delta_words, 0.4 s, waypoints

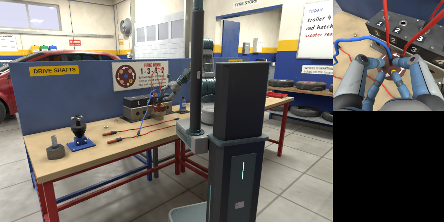R -26 311 1588, -72 67 17, 66 58 49, 31, tips 0 -26 156, 27 0 157, 0 24 156, -24 0 156. Base. Camera 500, 0 26 97, 100 1 0

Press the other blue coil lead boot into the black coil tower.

R right 6 up 25 near 40 tipaway 8 ccw 23 tipleft 3 open 7t500498501i501500500m500505502r496500501 B500500500
